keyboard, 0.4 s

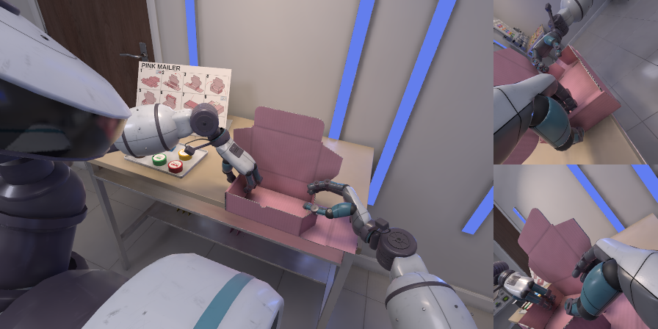R 214 559 630, -91 20 36, 32 -21 92, 46, tips 22 25 153, 30 91 155, 6 91 155. L 3 601 731, 6 98 21, -91 -4 40, 23, tips 22 -39 152, 30 -83 154, 6 -83 153. Base. Camera 1445, 2 58 82, 100 -4 0

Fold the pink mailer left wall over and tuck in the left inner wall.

R> z2 middle -1 1 -1 L> a3 f2 w2 i2 q1 j4 x23 thumb 0 -4 -2 index 0 4 -1 middle 0 3 -1
